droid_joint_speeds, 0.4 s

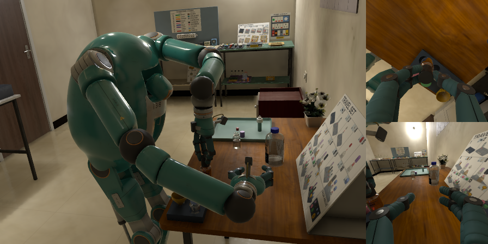R joints 51 44 -32 37 140 -93 -19, 524 -243 114, 1 99 -15, 100 -1 0, 48, tips 0 -33 145, 12 32 147, -12 32 146. L joints 99 -1 -78 66 86 -85 -144, 368 -194 121, -2 2 -100, 63 -77 -3, 17, tips 0 18 145, 12 -17 146, -12 -17 146. Torso joints 472. Base. Camera 627 -1092 587, -32 88 -34, 95 31 -8

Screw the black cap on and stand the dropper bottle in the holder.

[0.00, 0.00, 0.00, 0.00, 0.00, 0.00, 0.00, 0.62, 0.000, 0.000, 0.000, 0.000, 0.000, 0.000, 0.000, 0.000, 0.000, 0.06, -0.41, 0.04, -0.57, -0.01, 0.03, -0.12, 0.98, 0.000, 0.000, 0.000, 0.000, 0.000, 0.000, 0.000, 0.000, 0.000, 0.000, 0.000, 0.000, 0.000]
